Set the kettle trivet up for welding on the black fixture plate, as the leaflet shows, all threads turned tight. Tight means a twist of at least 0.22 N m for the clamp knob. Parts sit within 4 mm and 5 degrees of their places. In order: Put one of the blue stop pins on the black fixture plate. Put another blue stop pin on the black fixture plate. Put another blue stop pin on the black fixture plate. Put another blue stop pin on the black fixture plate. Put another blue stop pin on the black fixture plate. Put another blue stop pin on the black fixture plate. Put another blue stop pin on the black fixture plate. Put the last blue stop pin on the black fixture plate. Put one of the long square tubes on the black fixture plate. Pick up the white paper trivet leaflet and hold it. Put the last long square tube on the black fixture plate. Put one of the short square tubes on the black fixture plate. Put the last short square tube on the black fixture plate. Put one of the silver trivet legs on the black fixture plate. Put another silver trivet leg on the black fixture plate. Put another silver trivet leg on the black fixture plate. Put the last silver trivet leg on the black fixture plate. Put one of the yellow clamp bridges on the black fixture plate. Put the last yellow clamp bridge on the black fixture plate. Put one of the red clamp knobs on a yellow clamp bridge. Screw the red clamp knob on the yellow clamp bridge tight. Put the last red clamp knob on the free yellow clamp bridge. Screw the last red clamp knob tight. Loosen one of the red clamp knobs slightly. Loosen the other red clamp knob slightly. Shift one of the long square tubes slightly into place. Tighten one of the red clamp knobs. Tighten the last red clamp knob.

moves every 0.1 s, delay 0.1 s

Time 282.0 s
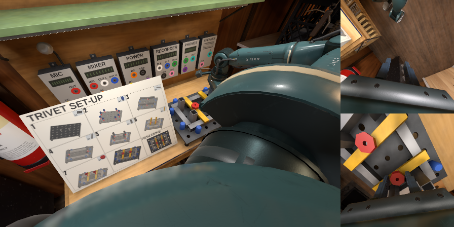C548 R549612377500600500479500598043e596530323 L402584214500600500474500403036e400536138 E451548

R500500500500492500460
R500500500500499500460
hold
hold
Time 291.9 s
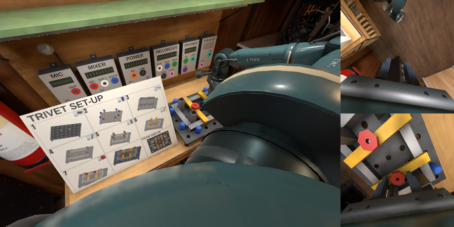C548 R550612376500600500486500599049e596531322 L402584213500600500474500403036e400536138 E451548

R500487500
R500483500
R496484498500505500500
R490488495500514500500e501503499
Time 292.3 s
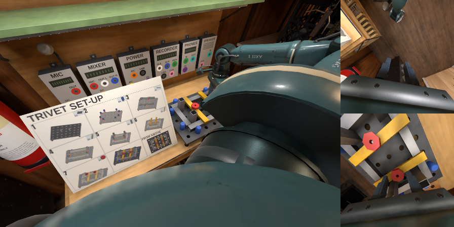C548 R550607376500600500486500599049e597531321 L402584213500600500474500403036e400536138 E451548

R485493492500522500500
R480497490500528500500
R478500488500532500500
R476502487500535500500
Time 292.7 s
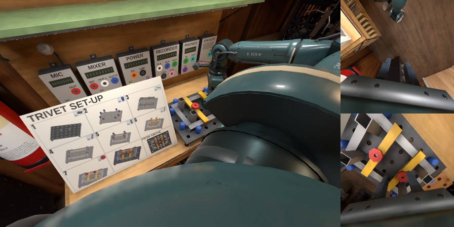C548 R543604373500600500517500599049e596531322 L402584213500600500474500403036e400536138 E451548

R476504487500536500500
R477505487499535500500
R479505489500531500500
R482504491500526500500
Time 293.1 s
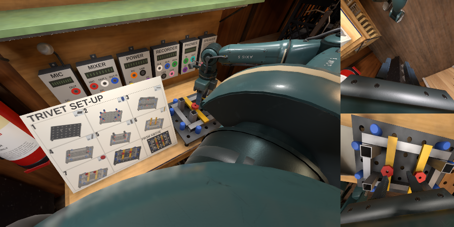C548 R532605367500600500569500572049e592532327 L402584213500600500474500403036e400536138 E451548

R488503494500517501500
R495502497500508500500
R499501499500502500500
hold
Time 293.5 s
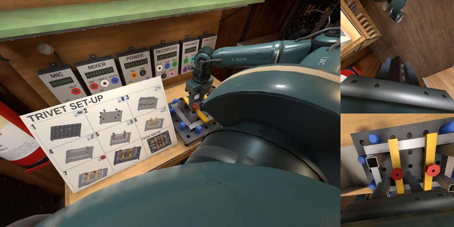C548 R527607364500600500583500556049e591532328 L402584214500600500474500403036e400536138 E451548

hold
hold
R501504500
R501509500e500503501
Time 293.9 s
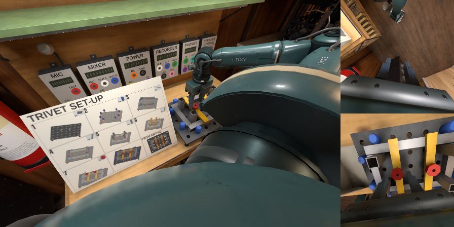C548 R527607365500600500583500556049e591532328 L402584214500600500474500403036e400536138 E451548

R500512500e499505502
R499512500
R500508500
R500504500500500500460
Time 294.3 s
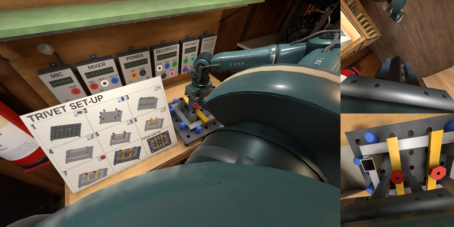C548 R528612364500600500583500556049e591534329 L402584213500600500474500403036e400536138 E451548

R500502500500500500460
R500501500500500500460
R500500500500500500460
R500500500
